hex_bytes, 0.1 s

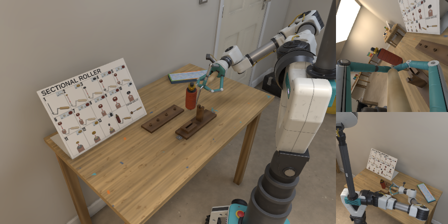R 150 589 969, -61 24 -75, 10 97 23, 3, tips 0 -7 166, 7 5 167, -6 3 166. Base. Camera 1555, 0 59 80, 100 -1 0

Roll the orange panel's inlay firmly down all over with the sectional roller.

89F83A73673F7B778BE30800800800800800800800800800800800800
